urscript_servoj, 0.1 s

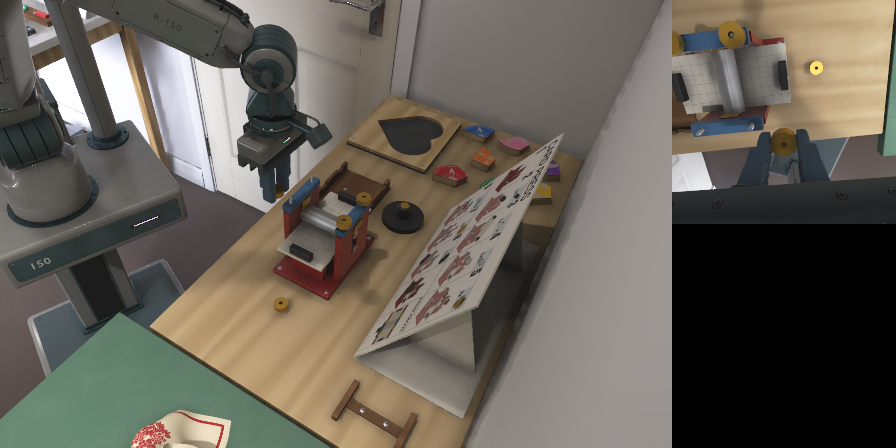R joints -2 23 48 103 -19 63 -145, 419 300 207, 0 -1 -100, 38 -93 1, 24. Torso joints 471. Base. Camera 963 11 753, -56 42 -71, 58 82 3
servoj([-0.0426, 0.4029, 0.8323, 1.7982, -0.3359, 1.0989, -2.5326])
rq_move(199)
set_torso([0.471])
set_base([0.000, 0.000, 0.0000])

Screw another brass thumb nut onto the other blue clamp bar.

servoj([-0.0470, 0.4524, 0.9208, 1.8143, -0.4051, 1.0816, -2.8026])
rq_move(255)
set_base([0.000, 0.000, 0.0001])
